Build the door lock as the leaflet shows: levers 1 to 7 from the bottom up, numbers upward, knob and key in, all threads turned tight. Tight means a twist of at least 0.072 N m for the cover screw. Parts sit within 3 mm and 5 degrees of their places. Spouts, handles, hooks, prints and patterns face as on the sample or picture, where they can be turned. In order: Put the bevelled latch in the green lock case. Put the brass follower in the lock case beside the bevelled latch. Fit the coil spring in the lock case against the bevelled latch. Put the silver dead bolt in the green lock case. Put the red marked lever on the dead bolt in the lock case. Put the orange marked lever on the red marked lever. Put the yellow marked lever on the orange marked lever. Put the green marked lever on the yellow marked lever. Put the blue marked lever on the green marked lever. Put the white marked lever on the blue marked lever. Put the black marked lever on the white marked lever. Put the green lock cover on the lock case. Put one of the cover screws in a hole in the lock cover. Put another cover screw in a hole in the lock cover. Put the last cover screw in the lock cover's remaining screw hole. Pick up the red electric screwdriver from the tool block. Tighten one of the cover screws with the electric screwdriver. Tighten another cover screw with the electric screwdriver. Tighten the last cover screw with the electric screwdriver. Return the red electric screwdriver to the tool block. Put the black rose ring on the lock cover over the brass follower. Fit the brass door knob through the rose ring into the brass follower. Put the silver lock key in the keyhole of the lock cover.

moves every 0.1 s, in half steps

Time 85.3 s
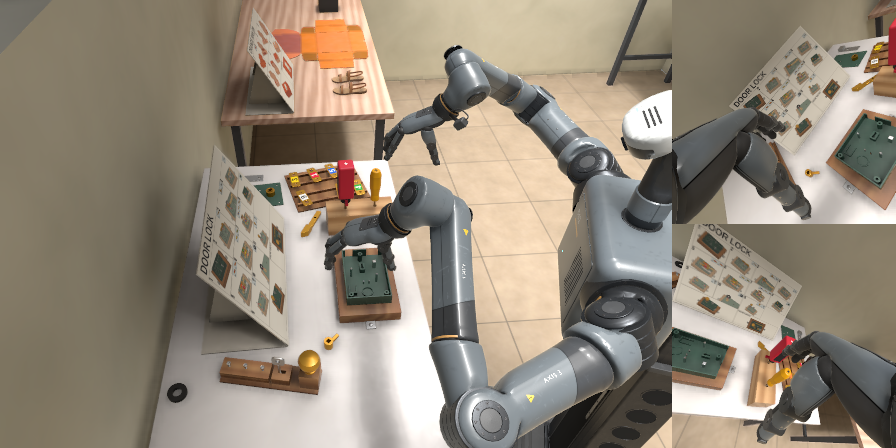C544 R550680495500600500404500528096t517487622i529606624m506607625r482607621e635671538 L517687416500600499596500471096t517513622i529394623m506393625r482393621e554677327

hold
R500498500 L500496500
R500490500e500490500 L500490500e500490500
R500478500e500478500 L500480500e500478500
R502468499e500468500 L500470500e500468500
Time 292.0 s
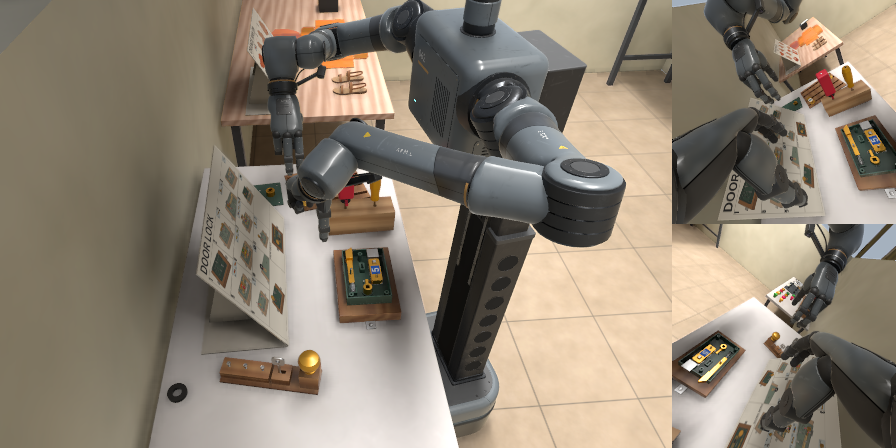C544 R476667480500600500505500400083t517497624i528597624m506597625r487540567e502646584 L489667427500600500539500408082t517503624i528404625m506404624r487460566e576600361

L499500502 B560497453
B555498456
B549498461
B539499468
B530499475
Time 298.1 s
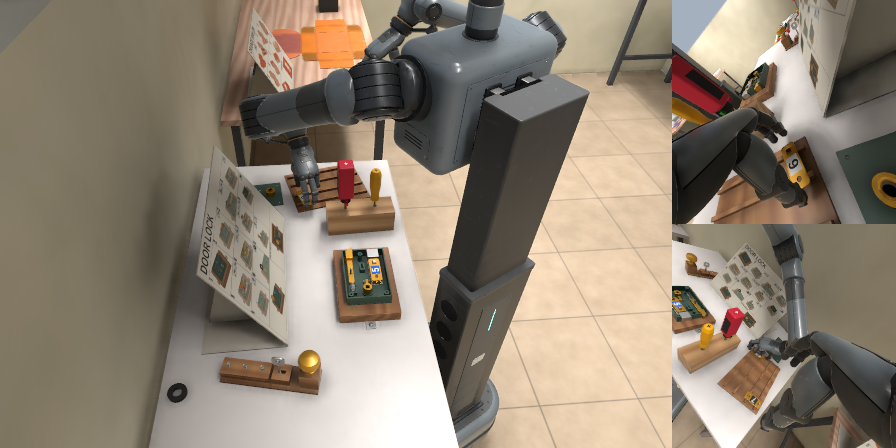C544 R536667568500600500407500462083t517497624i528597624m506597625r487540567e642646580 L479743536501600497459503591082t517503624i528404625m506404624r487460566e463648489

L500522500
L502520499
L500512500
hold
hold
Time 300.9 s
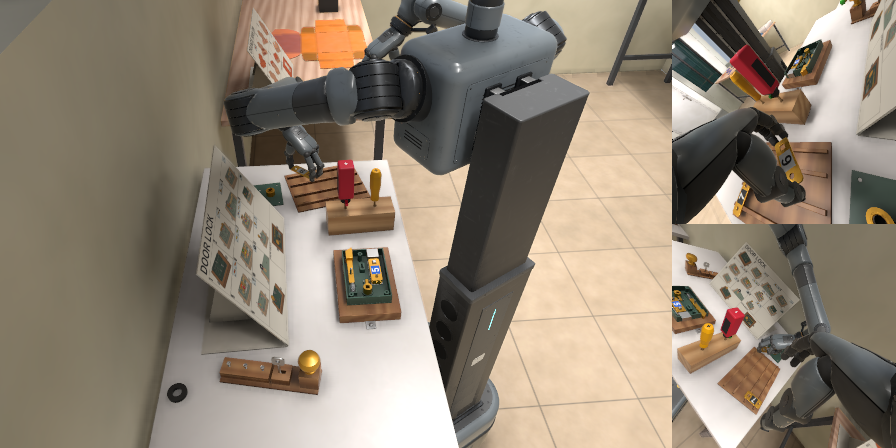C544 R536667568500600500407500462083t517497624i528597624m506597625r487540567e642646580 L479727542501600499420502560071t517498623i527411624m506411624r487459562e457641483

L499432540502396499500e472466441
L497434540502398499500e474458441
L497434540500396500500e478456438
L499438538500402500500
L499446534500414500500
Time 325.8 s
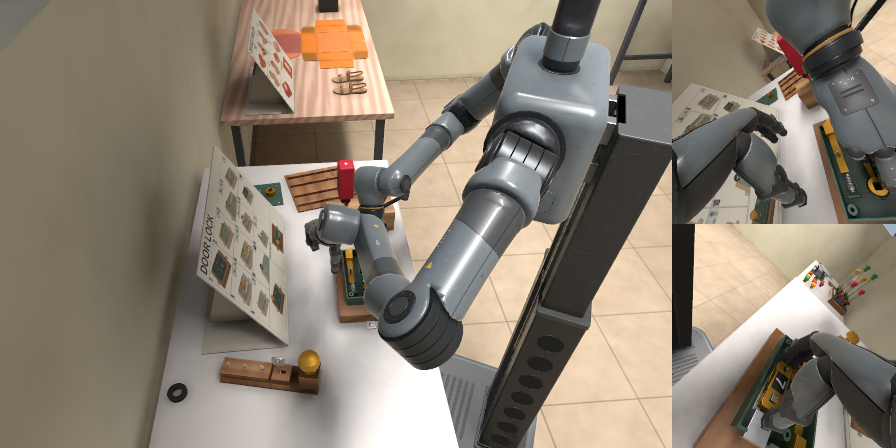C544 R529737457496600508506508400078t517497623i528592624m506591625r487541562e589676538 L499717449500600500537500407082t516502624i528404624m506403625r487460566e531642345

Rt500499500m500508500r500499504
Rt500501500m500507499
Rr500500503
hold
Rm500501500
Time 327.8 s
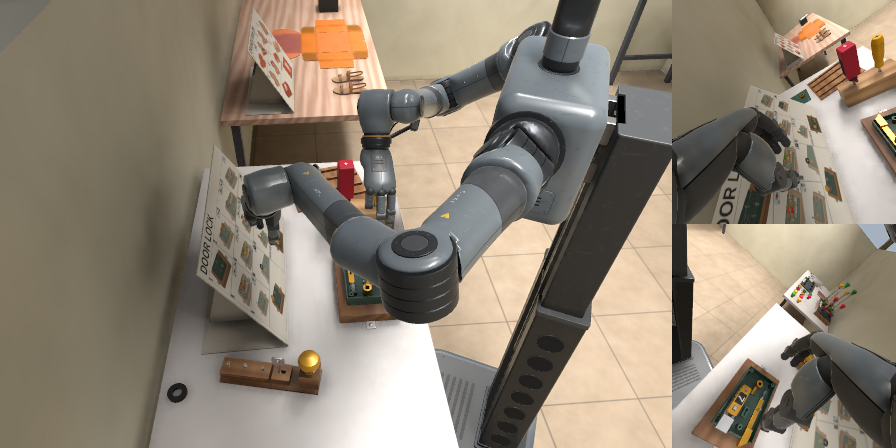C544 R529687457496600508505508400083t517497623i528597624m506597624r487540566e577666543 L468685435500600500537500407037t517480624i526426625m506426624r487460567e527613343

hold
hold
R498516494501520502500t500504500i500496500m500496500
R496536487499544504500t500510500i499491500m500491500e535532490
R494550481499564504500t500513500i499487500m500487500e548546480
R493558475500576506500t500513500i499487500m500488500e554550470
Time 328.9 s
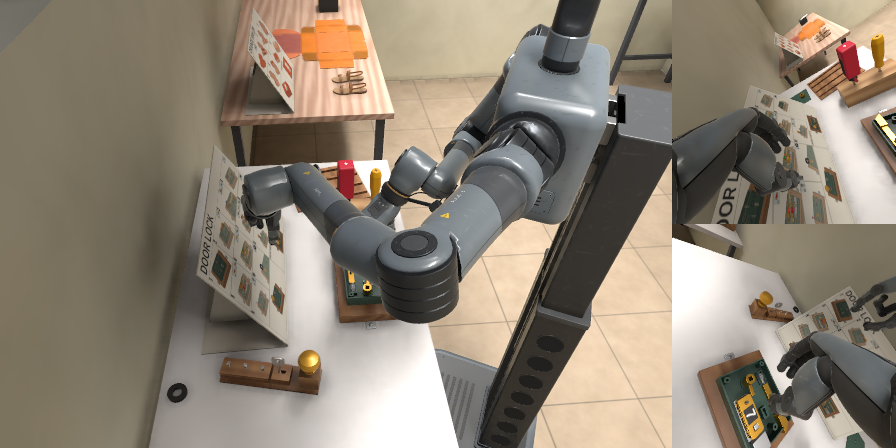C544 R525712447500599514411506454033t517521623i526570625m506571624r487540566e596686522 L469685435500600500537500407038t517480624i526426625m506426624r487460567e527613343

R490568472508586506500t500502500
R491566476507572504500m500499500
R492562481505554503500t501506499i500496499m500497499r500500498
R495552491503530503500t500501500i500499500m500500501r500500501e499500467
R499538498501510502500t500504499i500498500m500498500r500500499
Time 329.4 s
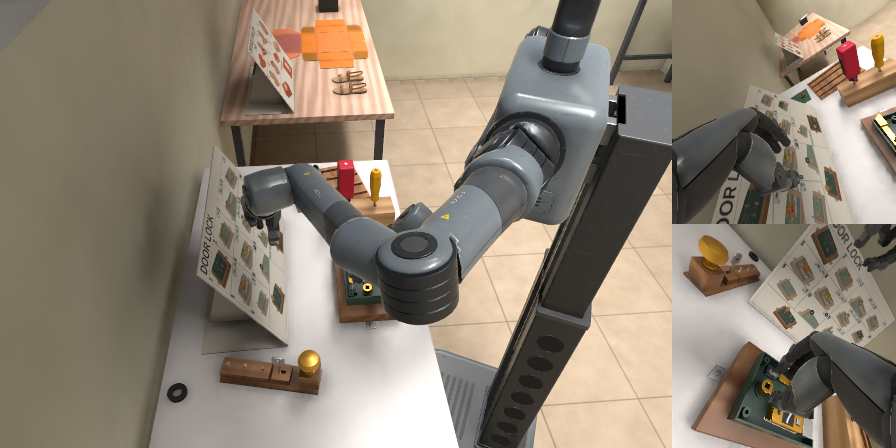C544 R523729441506598518401504510026t517526623i525568624m506569624r487540566e599689502 L468685435500600500537500407038t517480624i526426625m506426624r487460567e527613343

R501520502t500498501i500502501m500501501r500500501
Rt500499500i500501500
R500500500500500500500i500501500
hold
R500500500
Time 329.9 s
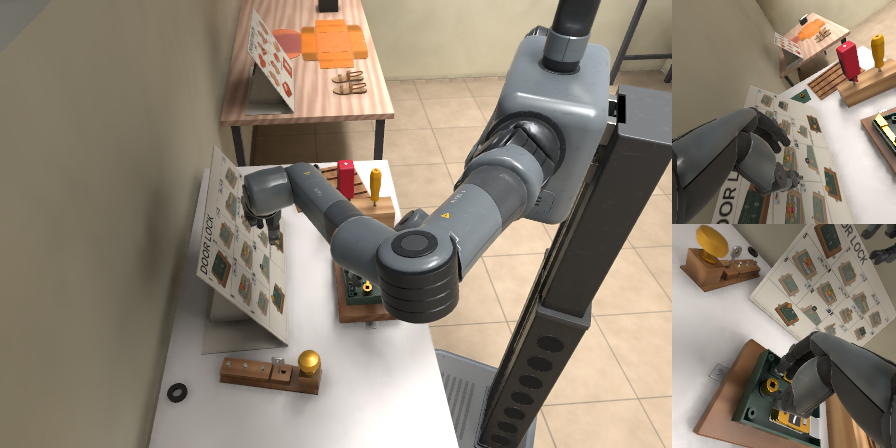C544 R523732441506598517401504511028t517525623i526569625m506570625r487540566e599689502 L469685435500600500537500407038t517480624i526426625m506426624r487460567e527613343

R502506501
R502512501498500501500
R502516501
R501518502
R500520500
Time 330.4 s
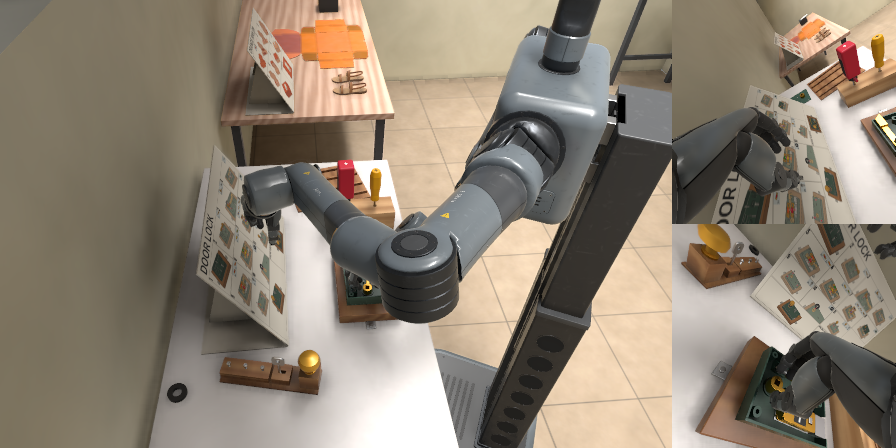C544 R523735441506598517401504511028t517524623i526569625m506570625r487540567e600690502 L469685435500600500537500407038t517480624i526426625m506426624r487460567e527613343

R500520500
R500512500
hold
hold
Ri500502501
Rt500502501i500499501m500497500
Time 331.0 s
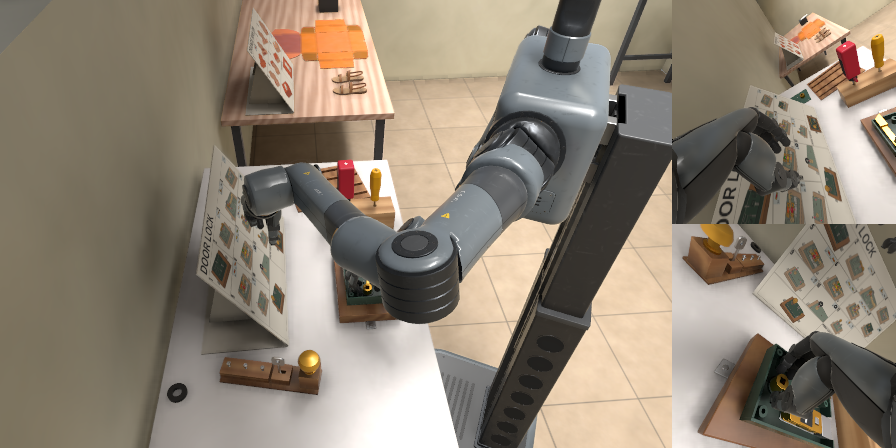C544 R523738441505598517401504511027t517525623i525567624m506570625r487540567e600690502 L469685435500600500537500407038t517480624i526426625m506426624r487460567e527613343

Rt500504501i500497501m500494500
Rt500504500i500495500
Rt500506500i499493500m500494500
Rt500506500i499493500m500494500
Rt500500499i500499500m500494500
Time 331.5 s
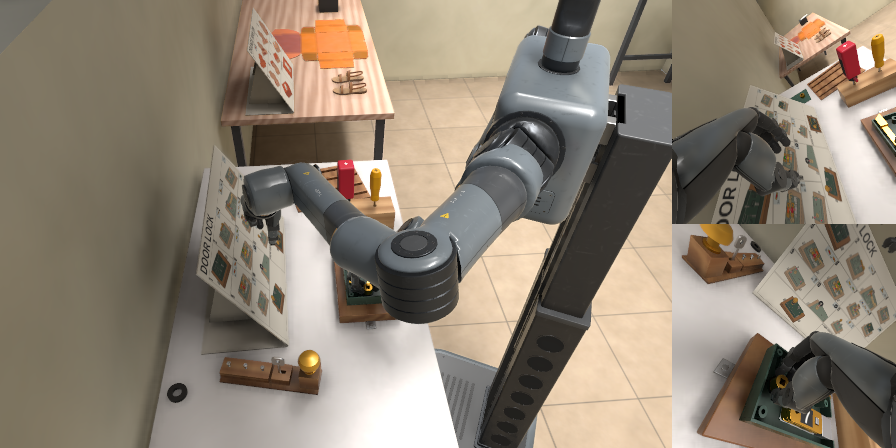C544 R523738441506598517401504511016t517529624i525563626m506561625r487540567e600690502 L469685435500600500537500407038t517480624i526426625m506426624r487460567e527613343

Rm500494500
Rt500505499i499494498m500499499
Rt501510498i499492498m500498498r500500498
Rt501509499m500499499r500500497
Rm500499499
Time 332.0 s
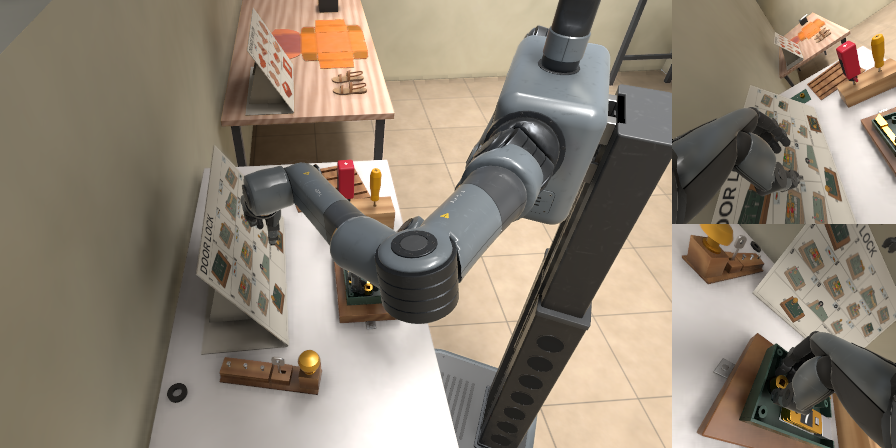C544 R523738441506598517401504511015t516529624i525562625m506559625r487540564e600690502 L469685435500600500537500407038t517480624i526426625m506426624r487460567e527613343

Rr500500497
Rr500500497
hold
hold
R502500499501496502500m500498499r500501499
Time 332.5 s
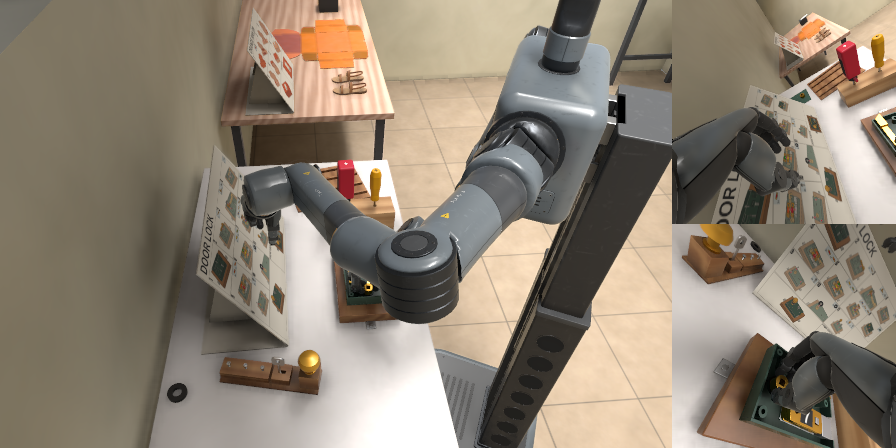C544 R523738441505598517401504511015t516529624i525562625m506559624r487540561e600690502 L469685435500600500537500407038t517480624i526426625m506426624r487460567e527613343

R502500499501490502500r500501499
R502500499501484502500t501508498
R502500499501482502500
R504500501501484502500r500500499
R504498501501486502500
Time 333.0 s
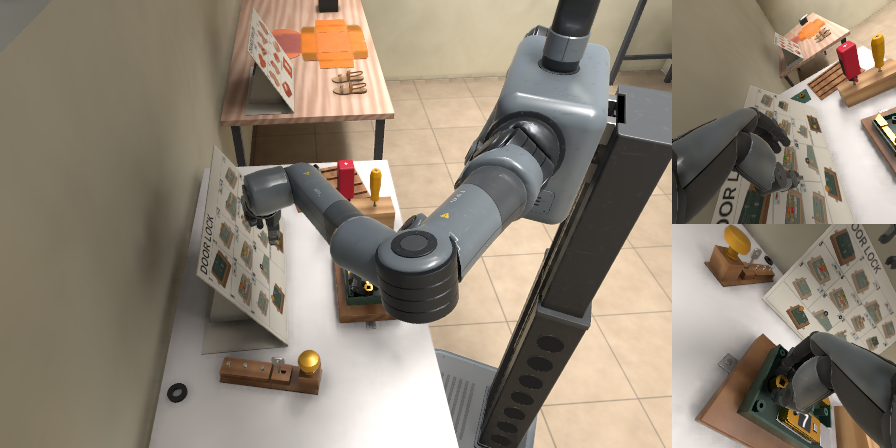C544 R524738441501598518400501497014t517529624i525562626m506559624r487541560e600689507 L468685435500600500537500407038t517480624i526426625m506426625r487460567e527613343

R502500501499492502500t501508498
R501500502494498500500t501509498r500501499
R501500504489500499500i499492498
R500500506485500498500m500497499
R500500506483500499500r500500499e509500524
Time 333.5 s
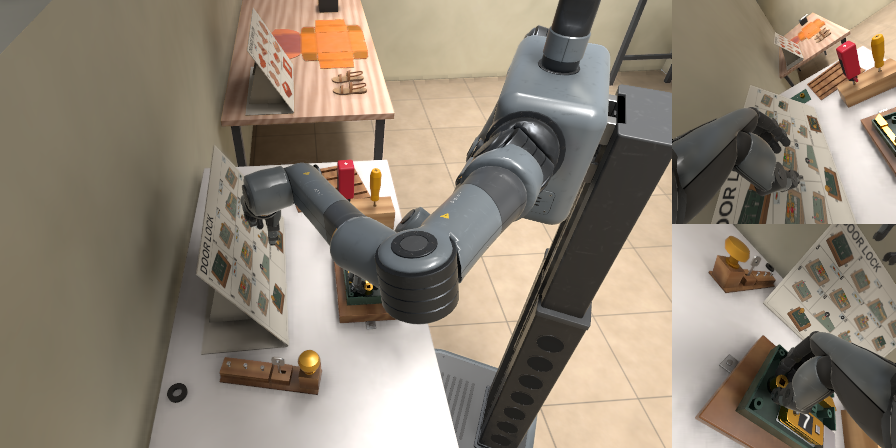C544 R524738442501600509400501494014t516530624i525562626m506559624r487542559e602690510 L469685435500600500537500407038t517480624i526426625m506426624r487460567e527613343

R502500506483500499500
R502500506487500500500
R501500504492500500500
hold
hold
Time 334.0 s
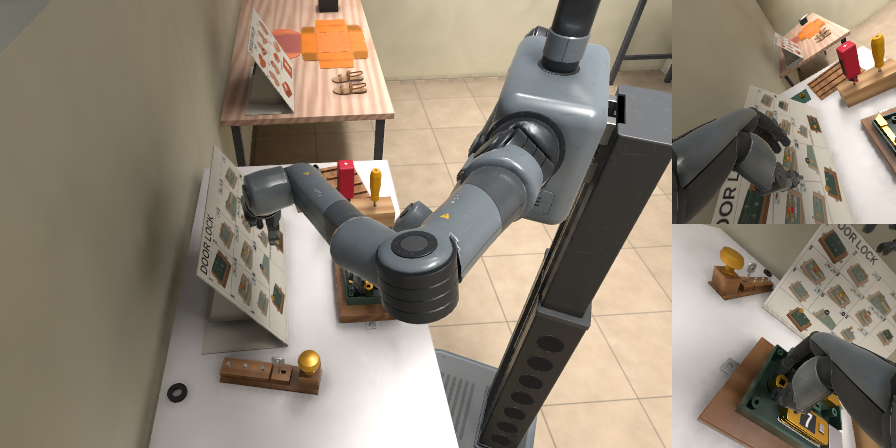C544 R524738442501600500400501494014t516530624i525562626m506559624r487542558e604689514 L469685435500600500537500407038t517480624i526426625m506426624r487460567e527613343

Rt501507498i499494498m500498499
Rt500502500i500498500m500499500
Rt500499500i500501500m500501500
Rt500499500i500501500m500501500
Rt500498500i500502500m500502500
Rt500497500i500502500m500503500
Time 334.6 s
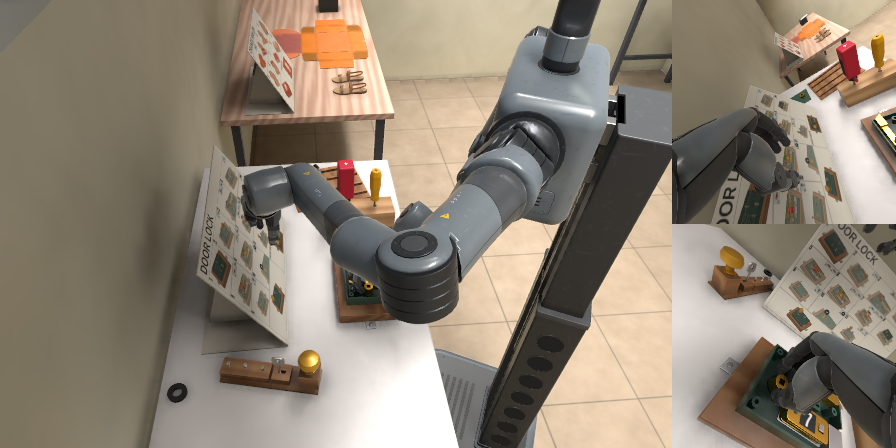C544 R524738442501600501400501494018t516528624i525564626m506561625r487542558e604690514 L469685435500600500537500407038t517480624i526426625m506426624r487460567e527613343

Rt500495500i501506499m500506500r500500501
Rt500498500i500504499r500499505
Rt501500500i500502499r500498506
Rr500499506
Ri500499500r500499504
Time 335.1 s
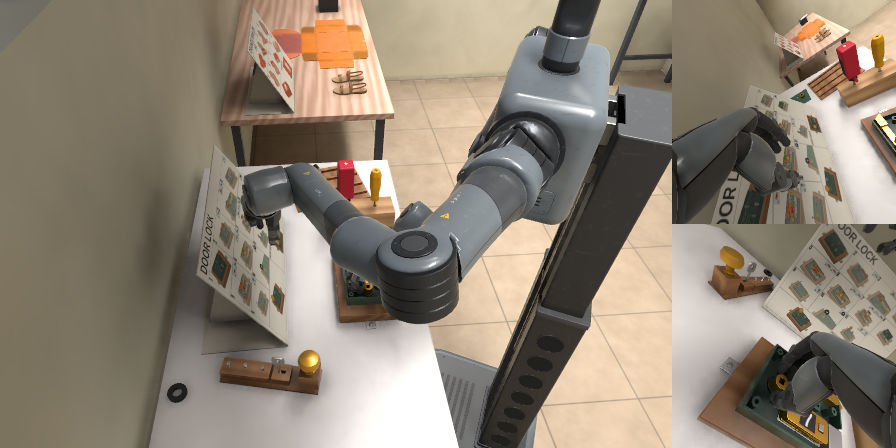C544 R524738442501600501400501494025t517525624i525568625m506567625r487540564e604690514 L469685435500600500537500407038t517480624i526426625m506426624r487460567e527613343

Rt500501500i500499500
hold
Rr500500501
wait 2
R500492500
R500484500
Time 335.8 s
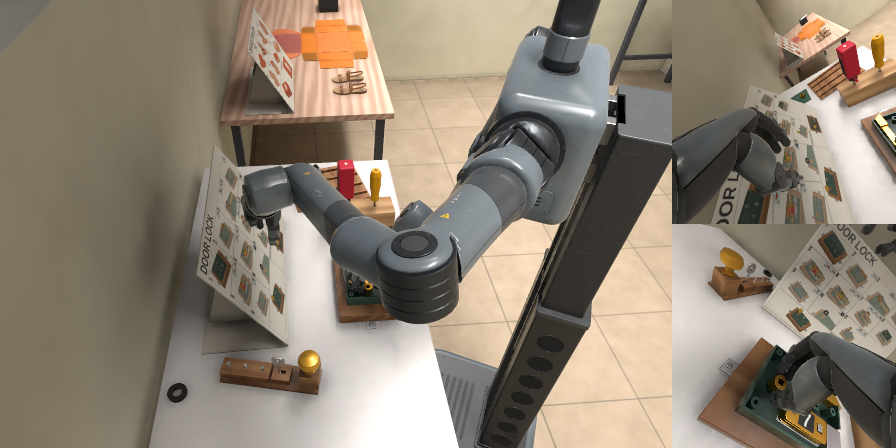C544 R524737442501600501400501494024t517526624i525568625m506567625r487540567e604689514 L469685435500600500537500407038t517480624i526426625m506426624r487460567e527613343

R500476500
R501468502
R500450508500496500500
R500434521500492500500
R498424544500480500500e492486552
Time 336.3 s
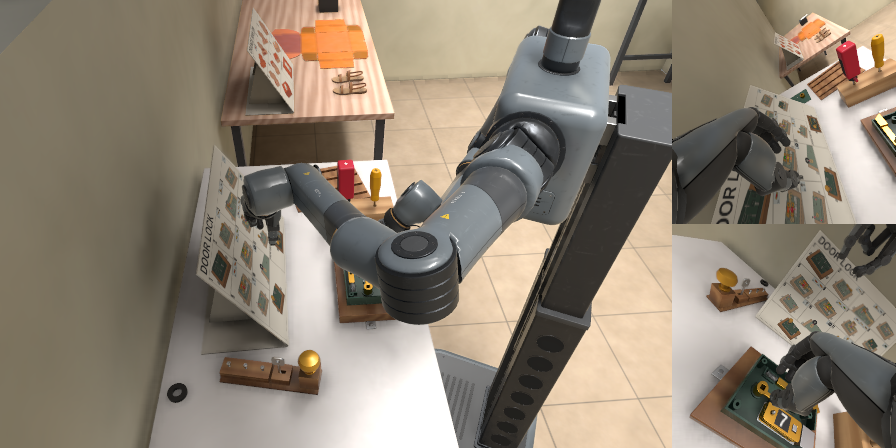C544 R524724446500600500401500489024t517526624i525568625m506567625r487540567e604689517 L469685435500600500537500407038t517480624i526426625m506426624r487460567e527613343

R498416565500468500500e490476578
R496412580500464500500e491466590
R496414585499462498500e493460590
R496414585500460500500
R496412585500460500500
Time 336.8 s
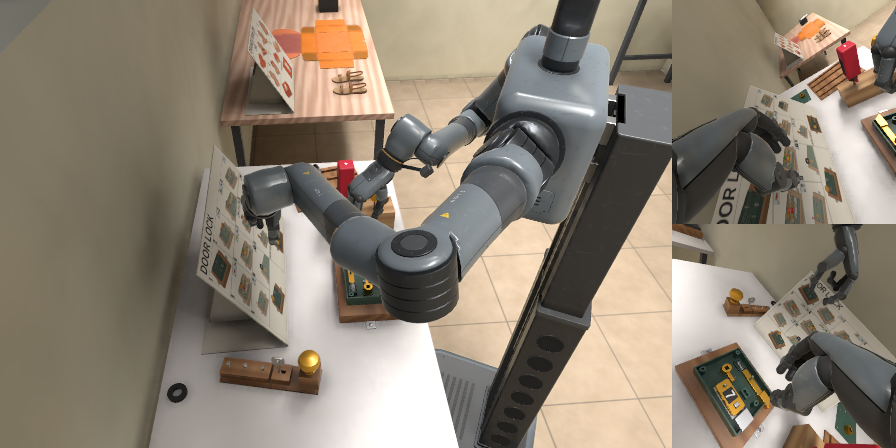C544 R522700468500600500411500455024t517526624i525567625m506567625r487540567e602679540 L469685435500600500537500407038t517480624i526426625m506426624r487460567e527613343

R496412585500462500500
R496412585500462500500
R496414585500460500500
R495416583500462500500
R496424572499468498500e497448538
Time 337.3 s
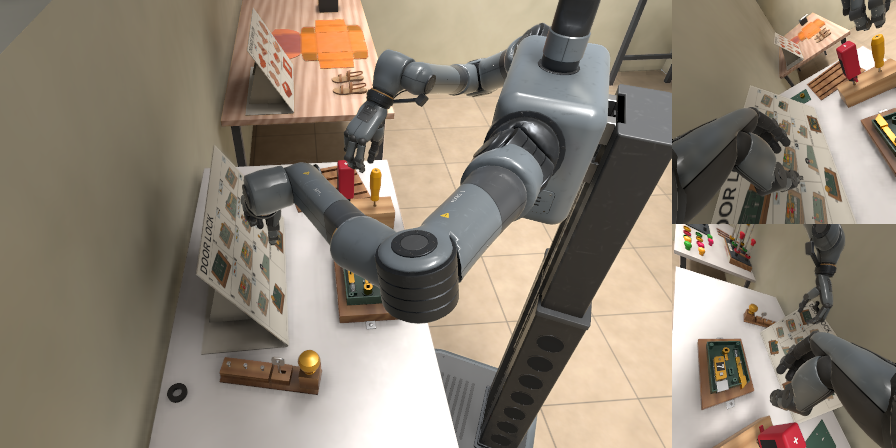C544 R521676491499600500433499426024t517526624i525567625m506567625r487540567e602661560 L469685435500600500537500407038t517480624i526426625m506426624r487460567e527613343

R495436562499472498500e495462524
R496454545499478498500
R497468532500486500500
R499484517500494500500
hold
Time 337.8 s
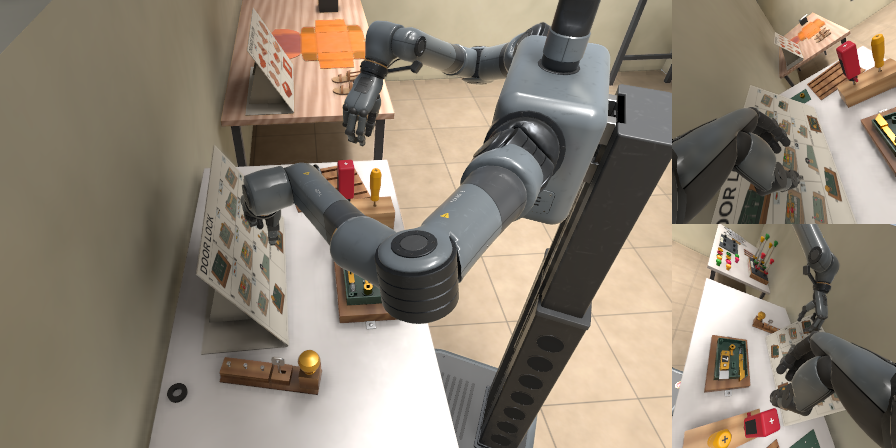C544 R521667500499600500445499416024t517526624i525568625m506567625r487540567e601655564 L469685435500600500537500407038t517480624i526426625m506426624r487460567e527613343

R500500500
hold
hold
B501500494
B503500484
B504500471
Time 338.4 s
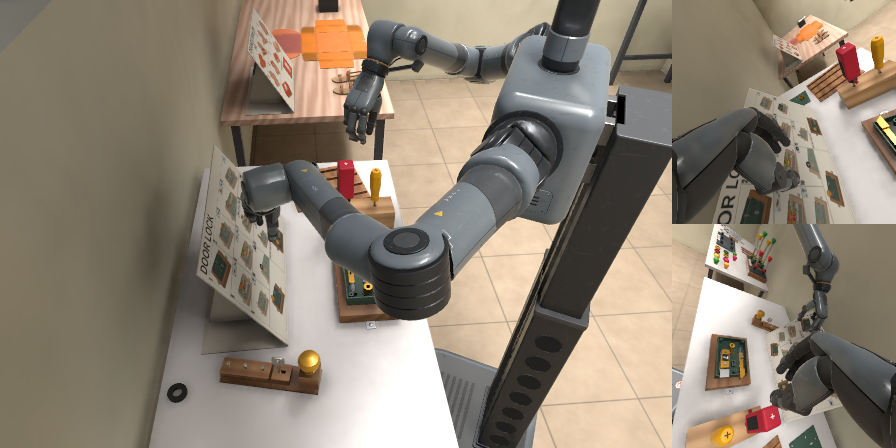C544 R522667502499600500442500418024t517526624i525568625m506567625r487540567e603655564 L468685439500600500534501406038t517480624i526426625m506426624r487460567e525613345

L499500504 B506500460
R502500506 L500500506 B508500450
B509499442
B510499435
B511499429
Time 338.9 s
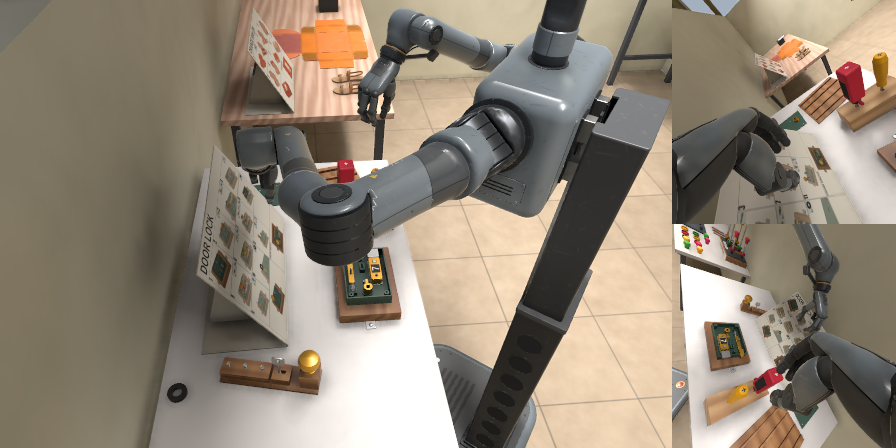C544 R531667520500600500428500430024t517526624i525567625m506567625r487540567e623655566 L466685468500600500517500401038t517480624i526426625m506426624r487460567e504614365

L501498502500502500500 B512499425
B512499423
B512499422
R502500501 L502500501 B512499423
B512499425
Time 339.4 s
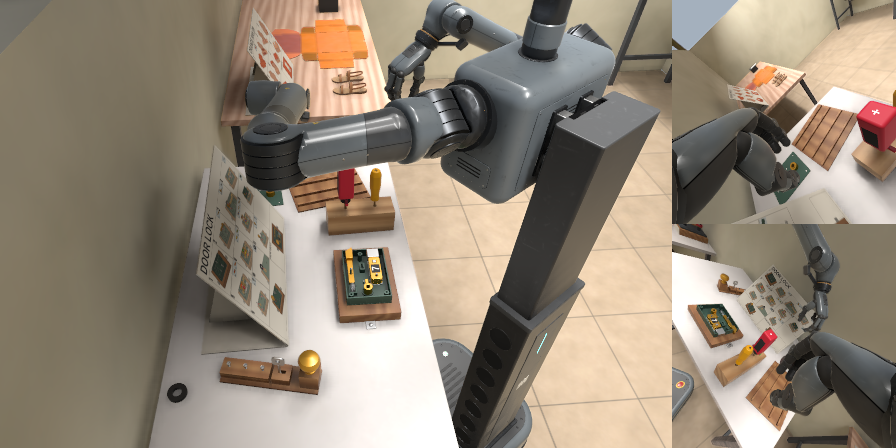C544 R553667546500600500410499457024t517526624i525568625m506567625r487540567e652655561 L475685518500600500484500401038t517480624i526426625m506426624r487460567e480614404

R502500499 B511499430
B510499437
B509499444
L499500496 B507499454
B506499464
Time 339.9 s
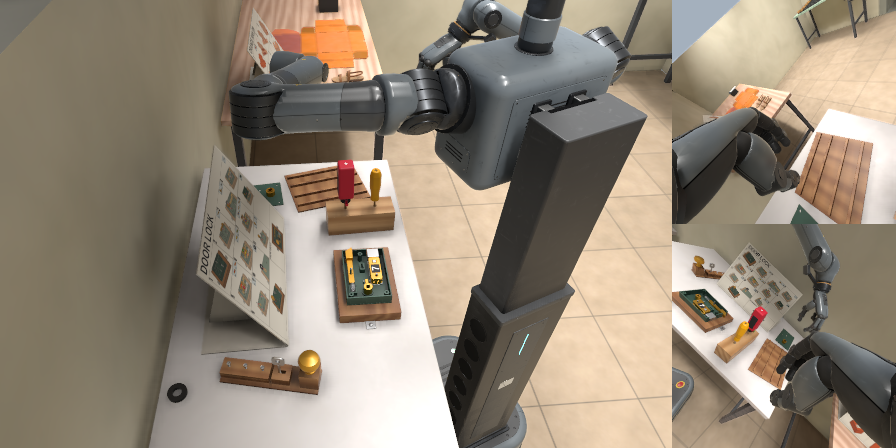C544 R572667559499600500403499477024t517526624i525567625m506567625r487540567e674655551 L490685548500600500462500407038t517480624i526426625m506426624r487460567e469614438

R497498497 B504499474
L497498497 B502500485
R497500497 L496498495500498500500
hold
L499500498
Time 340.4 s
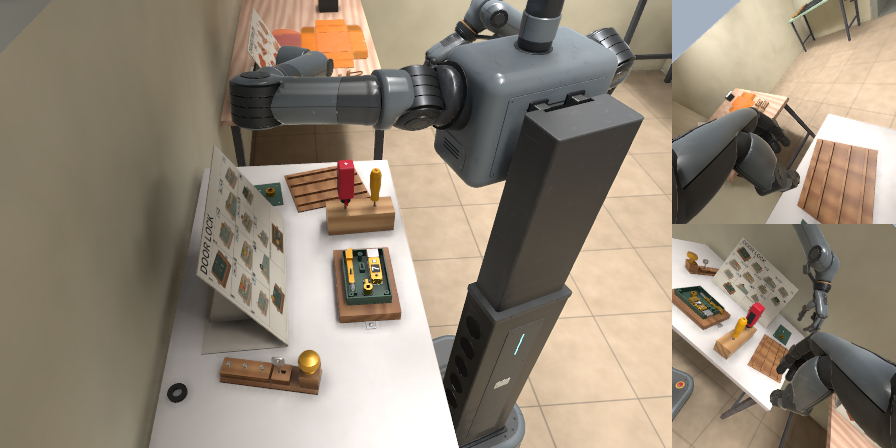C544 R575667560499600500402499481024t517526624i525567625m506567625r487540567e678655548 L493685552500600500460500409038t517480624i526426625m506426624r487460567e468613446

hold
hold
L485518498500478500500
L469540494500452500500
L459554489500434500500
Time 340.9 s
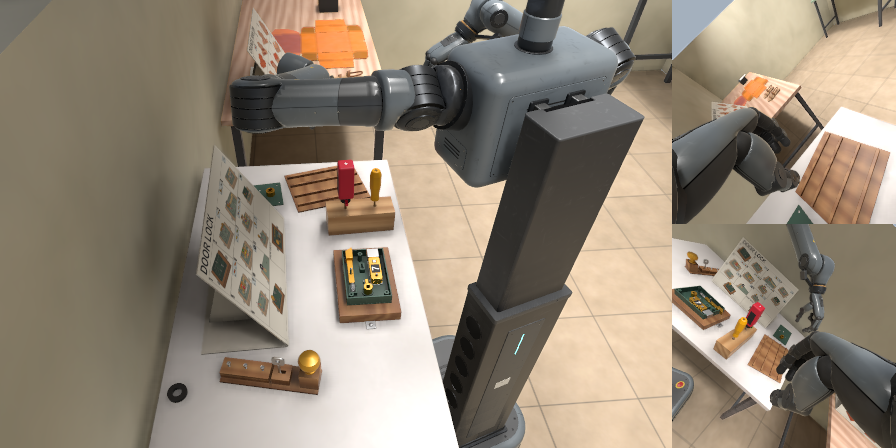C544 R575667560499600500402499481024t517526624i525568625m506567625r487540567e678655548 L488690552500600500482500402038t517480624i526426625m506426625r487460567e468614444

L453562489500424500500
L447572489502414499500
L443576490502408501500
L440580488501404502500
L440580488500402500500
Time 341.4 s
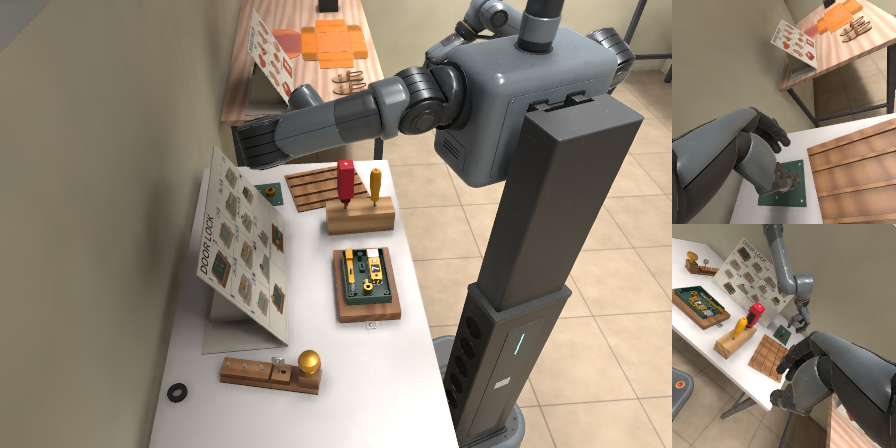C544 R575667560499600500402499481024t517526624i525568625m506567625r487540567e678655548 L474710548500600500561499421038t517480624i526426625m506426624r487460567e470633443

L440578488500404500500
L440580486501404502500
L444578487501406502500
L446578487498408501500e539572562
L455572488498422501500e537556562
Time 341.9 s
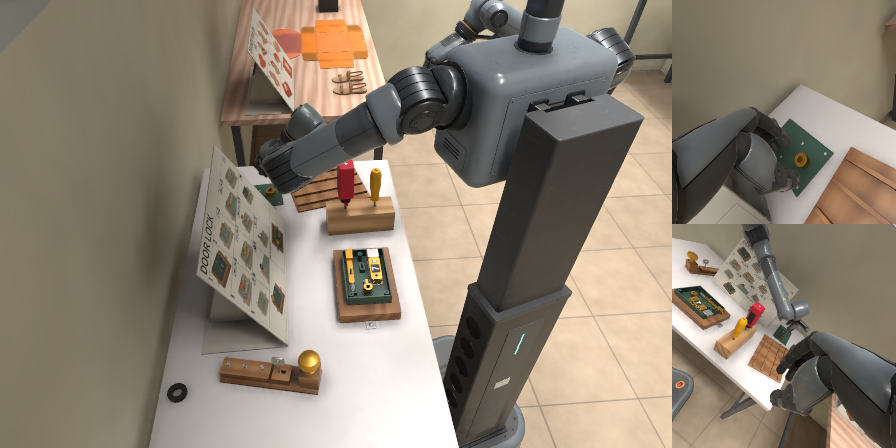C544 R575667560499600500402499481024t517526624i525568625m506567625r487540567e678655548 L458731545501600500600499496038t517480624i526426625m506426624r487460567e479657455

L467564493499442502500e534544553
L482554495501466502500e525530536
L495540497500488500500
L499520498
hold
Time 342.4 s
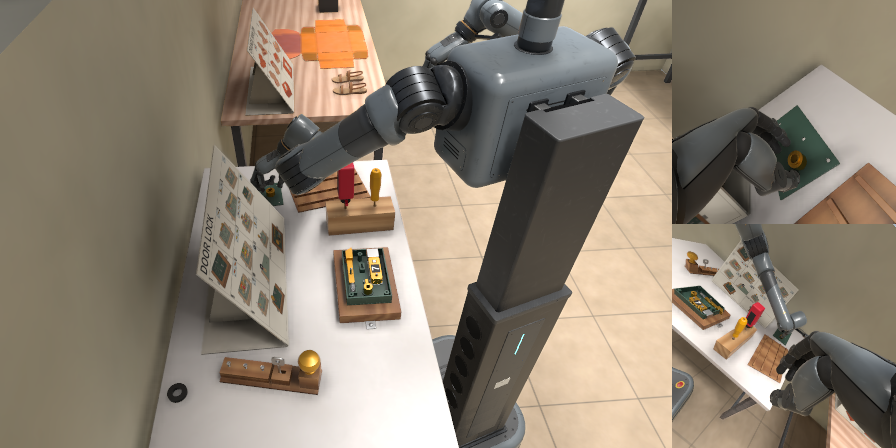C544 R575667560499600500402499481024t517526624i525568625m506567625r487540567e678655548 L454742545500600500599500517038t517480624i526426625m506426624r487460567e485664463

L502500499
hold
hold
L497504503500502500500
L493510504
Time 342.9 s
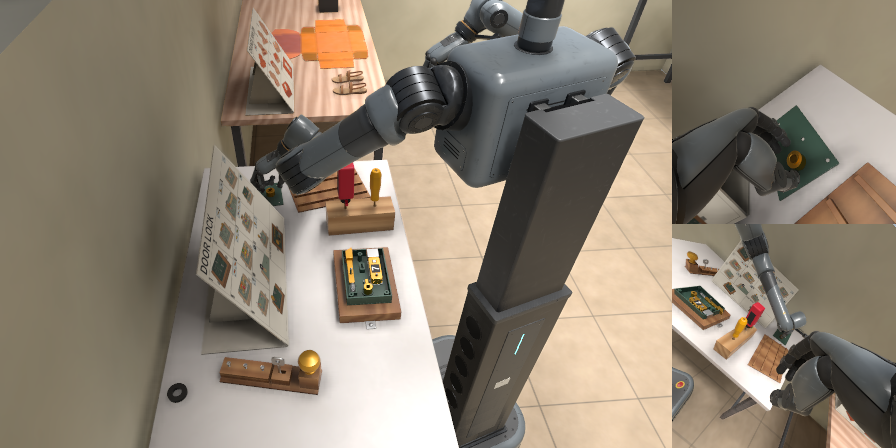C544 R575667560499600500402499481024t517526624i525568625m506567625r487540567e678655548 L454742545500600500599500516038t517480624i526426625m506426624r487460567e485665463

L495516504500502500500
L499520502
L498522501
L500520500
L500512500
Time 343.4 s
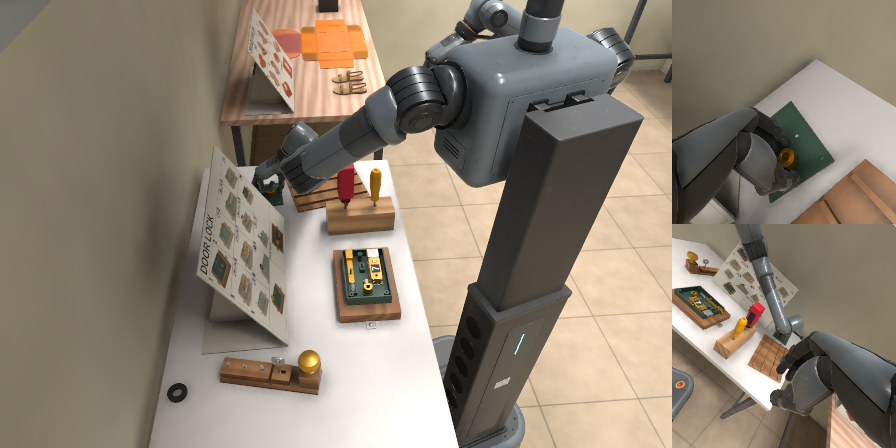C544 R575667560499600500402499481024t517526624i525568625m506567625r487540567e678655548 L453748545500600500599500516038t517480624i526426625m506426624r487460567e487666465

L500504500
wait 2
Lt500497500i500502500m500502500
Lt500494500i500505500m500505500
hold
Lt500495500i500505500m500505500
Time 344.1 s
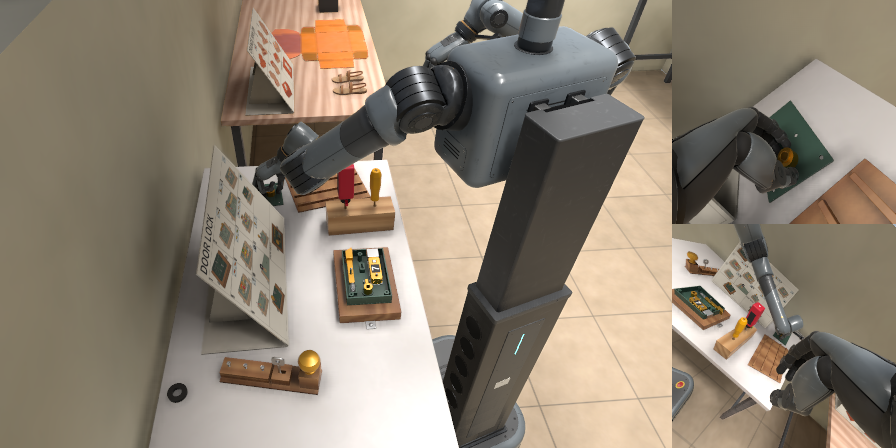C544 R575667560499600500402499481024t517526624i525567625m506567625r487540567e678655548 L453748545500600500599500516028t517475624i526430625m506430625r487460567e487666465

Lt500495500i500505500m500505500
Li500505500m500505500
Lt500495500i500499500m500505500
Lt500501500i500499500m500505500
Lt500495498i500503499m500502499
Lt502483495i499510498m500507497r500500498
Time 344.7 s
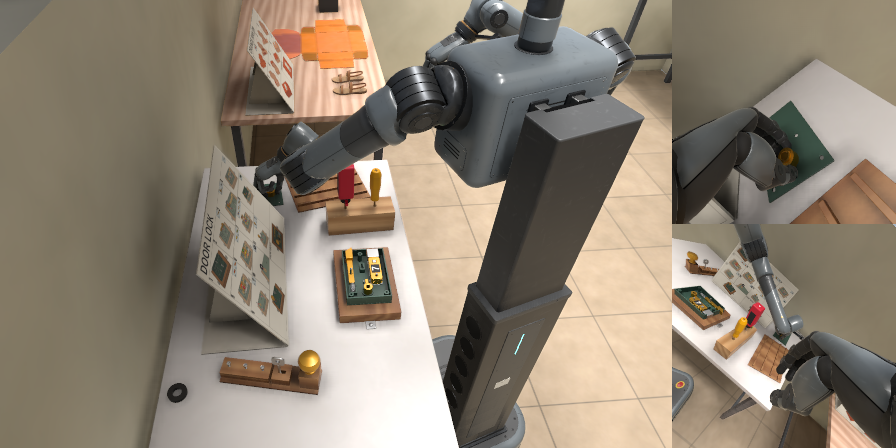C544 R575667560499600500402499481024t517526624i525567625m506567625r487540567e678655548 L453748545500600500599500516023t517473624i525432625m506436625r487460567e487666465

Lt502479493i499511497m500507496r500500497
Lt503478493i499511497m500509496
Lt503477492i499512496r500500497
Lt503478493i499512497r500500497
Lr500500497
R502502499 L500496500r500500497
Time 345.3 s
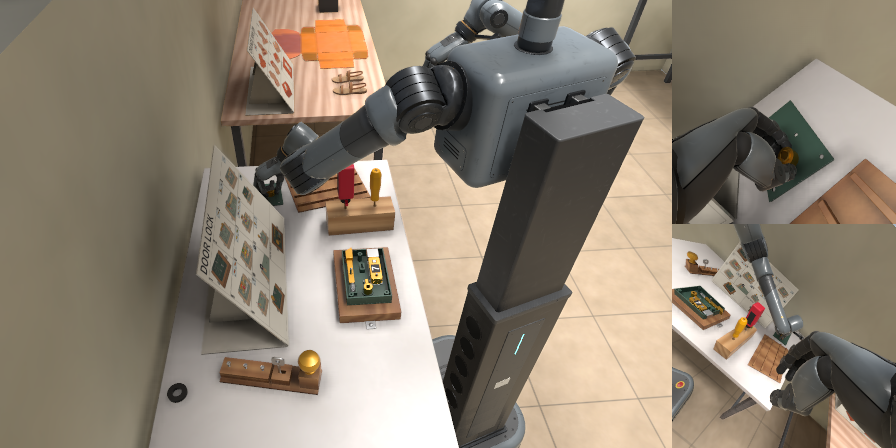C544 R575667560499600500402499481024t517526624i525568625m506567625r487540567e678655548 L453748545500600500599500516018t516470623i525433625m506438624r487460562e487666465

R520518498 L500476500500502500500
R541538498 L502448501500506500500i499513496r500500497
R563556496 L515422502500522500500t503476491i499515495m500510495r500499497e467466466
R580570495 L530404504501542502500t503473490i499517495m500512495e459452452
R588578495 L539396505501560502500t504470488i498519494m500513494r500499499e456440444
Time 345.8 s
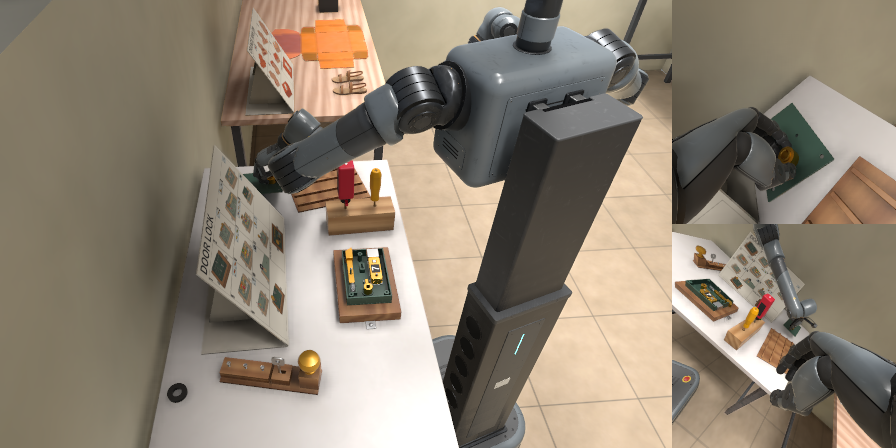C544 R588679560499600500402499481024t517526624i525567625m506567625r487540567e691656536 L456733546500600500600500498018t516469623i525433625m506437624r487459557e481660458

R590580494 L543396506500570500500r500499499e458430443
R588582495 L548396507500576500500r500499499e461420447
R586582496 L548398509501578502500r500499499e467412451
R589582497 L551398510501582502500e473404458
R589580497 L553398510500584500500e479394464
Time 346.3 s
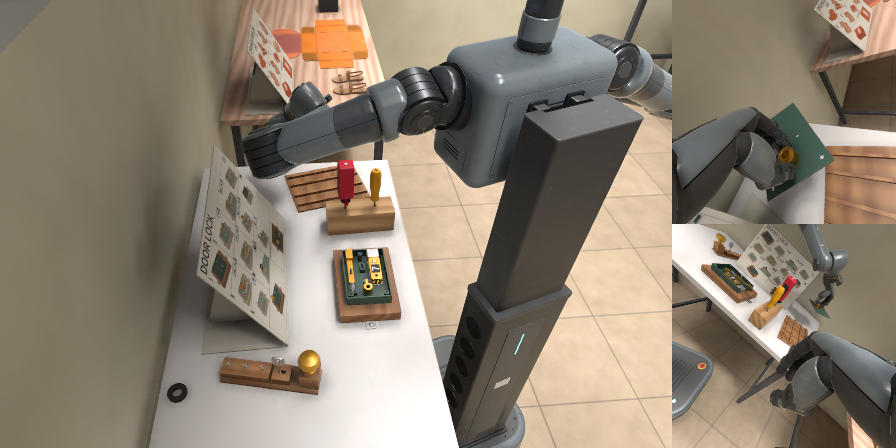C544 R612702558499600500402499480024t517526624i525568625m506567625r487540567e706652513 L469706548499600500574500433017t516469623i525432625m506437624r486458556e471637444

R580574495 L555398511500584500500e486394475
R568562497 L555398511500586500500e492392481
R549546498 L555400511500588500500
R533532499 L555402511502588499500
R516516499 L549416511502580499500
